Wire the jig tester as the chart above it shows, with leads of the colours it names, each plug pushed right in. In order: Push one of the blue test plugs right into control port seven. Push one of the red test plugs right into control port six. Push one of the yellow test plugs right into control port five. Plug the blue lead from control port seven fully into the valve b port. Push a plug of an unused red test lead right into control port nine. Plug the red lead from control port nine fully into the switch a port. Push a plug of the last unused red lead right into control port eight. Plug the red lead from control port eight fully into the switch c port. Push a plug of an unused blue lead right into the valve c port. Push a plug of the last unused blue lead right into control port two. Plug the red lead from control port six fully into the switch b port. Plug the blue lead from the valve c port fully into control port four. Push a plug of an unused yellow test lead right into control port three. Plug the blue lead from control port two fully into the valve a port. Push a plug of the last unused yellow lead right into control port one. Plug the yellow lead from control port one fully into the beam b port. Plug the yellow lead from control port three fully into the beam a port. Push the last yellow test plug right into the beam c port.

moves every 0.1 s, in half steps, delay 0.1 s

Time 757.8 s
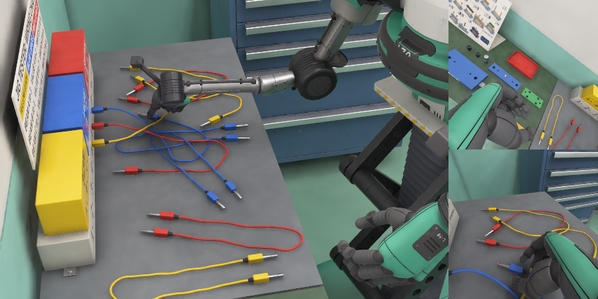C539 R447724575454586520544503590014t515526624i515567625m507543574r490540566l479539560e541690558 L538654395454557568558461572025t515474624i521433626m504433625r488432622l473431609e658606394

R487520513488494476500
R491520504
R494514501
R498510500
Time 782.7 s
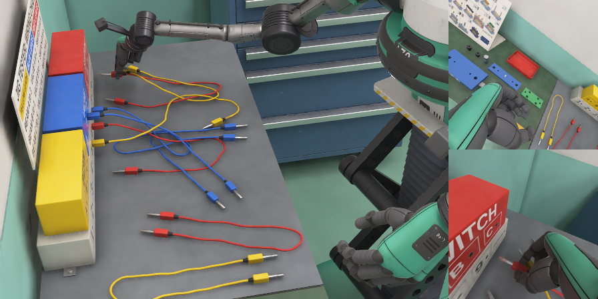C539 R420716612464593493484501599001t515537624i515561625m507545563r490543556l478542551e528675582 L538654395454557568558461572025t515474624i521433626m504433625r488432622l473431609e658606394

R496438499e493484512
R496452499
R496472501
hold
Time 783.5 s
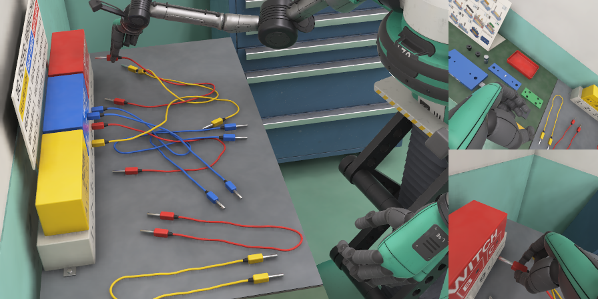C539 R419705612464593493484501599001t515537624i515561625m507545563r490543556l478542551e526672584 L538654395454557568558461572025t515474624i521433626m504433625r488432622l473431609e658606394

hold
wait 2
R500512500
R500524500
R502532500
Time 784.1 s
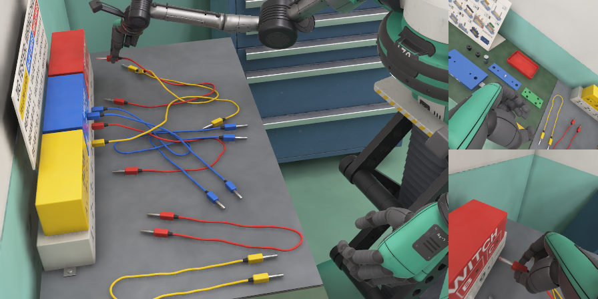C539 R419707612464593494484501599001t515537624i515561625m507545563r490543556l478542551e526673584 L538654395454557568558461572025t515474624i521433626m504433625r488432622l473431609e658606394

R502532500
R502532500
R502532500
R502532500500498502500
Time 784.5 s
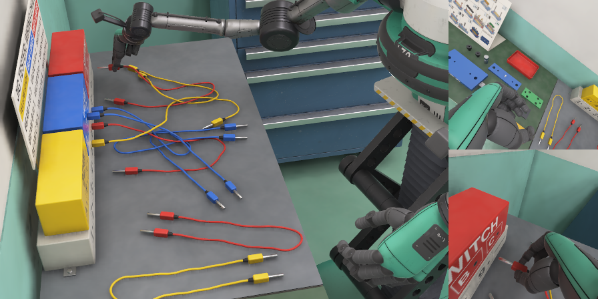C539 R419714612464593494484501599001t515537624i515561625m507545563r490543556l478542551e527674583 L538654395454557568558461572025t515474624i521433626m504433625r488432622l473431609e658606394

R502532500
R502532500
R500528500
R500518500
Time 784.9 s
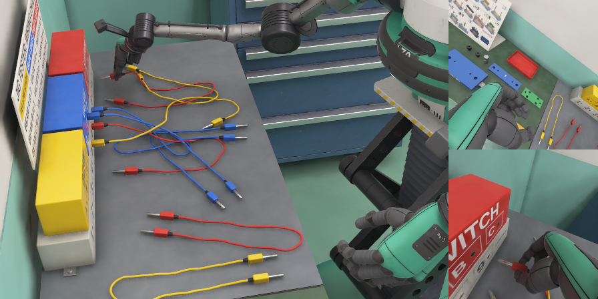C539 R419719612463593493483500599001t515537624i515561625m507545563r490543556l478542551e527675582 L538654395454557568558461572025t515474624i521433626m504433625r488432622l473431609e658606394

hold
hold
hold
R500500500500502500500
R496500499500504500500
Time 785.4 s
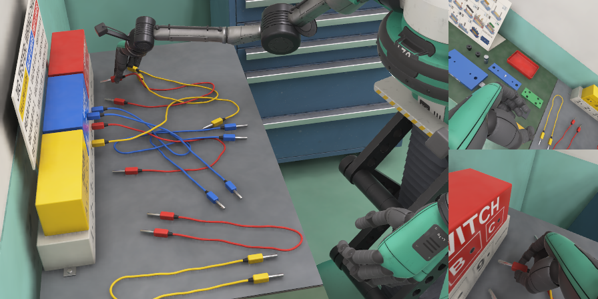C539 R419721612463593494483500599001t515537624i515561625m507545563r490543556l478542551e527675582 L538654395454557568558461572025t515474624i521433626m504433625r488432622l473431609e658606394

R491498496500504502500
R489498497500506502500
R491498496500506502500
R491500498500506502500
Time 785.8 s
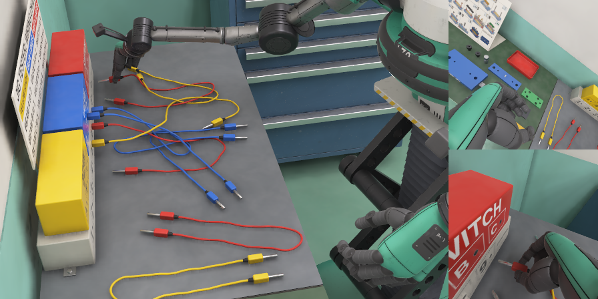C539 R418721612463593495486500599001t515537624i515561625m507545563r490543556l478542551e525674580 L538654395454557568558461572025t515474624i521433626m504433625r488432622l473431609e658606394

R491500498500504502500
R491498498500504500500
R491498496
R489498497
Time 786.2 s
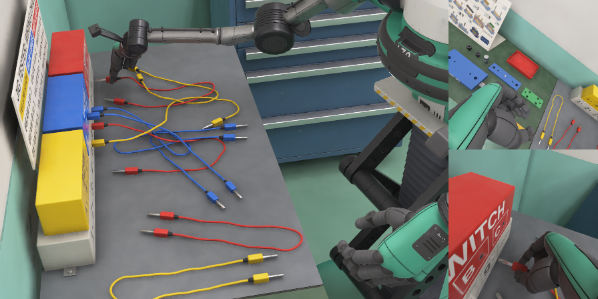C539 R416721611462592496490500599001t515537624i515561625m507545563r490543556l478542551e523673578 L538654395454557568558461572025t515474624i521433626m504433625r488432622l473431609e658606394

R491500498
R491498498
R492500500
R491498498
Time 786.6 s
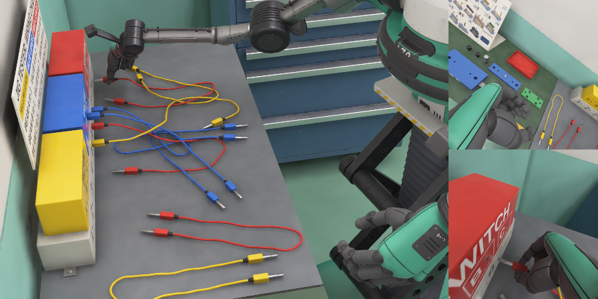C539 R414721611462592496490500600001t515537624i515561625m507545563r490543556l478542551e521671577 L538654395454557568558461572025t515474624i521433626m504433625r488432622l473431609e658606394

R491500498
R491500498
R489500498
R489498497
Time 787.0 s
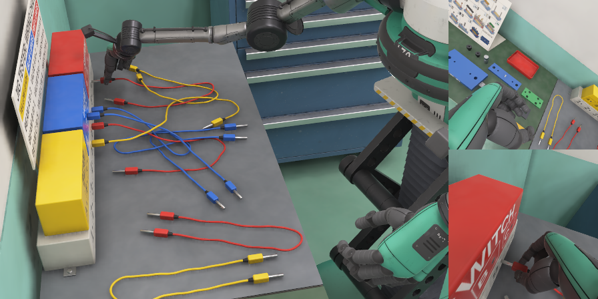C539 R412721611462592496491500600001t515537624i515561625m507545563r490543556l478542551e518668576 L538654395454557568558461572025t515474624i521433626m504433625r488432622l473431609e658606394

R487498497
R487498497t502510497
R487498497500500502500t503512496i502488496
Rt504514496i502486496
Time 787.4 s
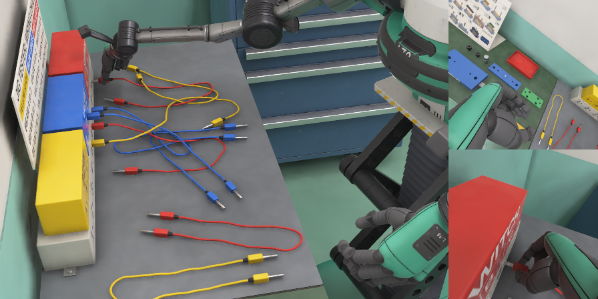C539 R410721611462593497491500600001t513537624i515561625m507545563r490543556l478542551e516666574 L538654395454557568558461572025t515474624i521433626m504433625r488432622l473431609e657606394

Rt505516495i503484495
Rt504517494i503483494
Rt504518493i503481493
Rt503516494i502483494
